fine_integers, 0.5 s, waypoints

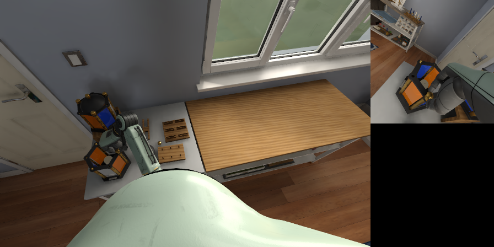R 503 284 930, 0 0 -100, 14 99 0, 9, tips 15 36 149, 24 73 150, 8 54 84, -13 50 75. Base. Camera 102 -13 1667, 56 -10 -82, -18 -98 0
50259,28404,93027,-2162,-31304,-37,904,1543,3558,14918,2442,7327,15012,826,5416,8441,-1348,5024,7480,0,0,0

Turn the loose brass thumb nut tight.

50205,28389,93091,-2175,-31307,-37,1663,1643,3110,14901,2503,7873,15034,827,5413,8310,-1346,5023,7491,39,0,-3
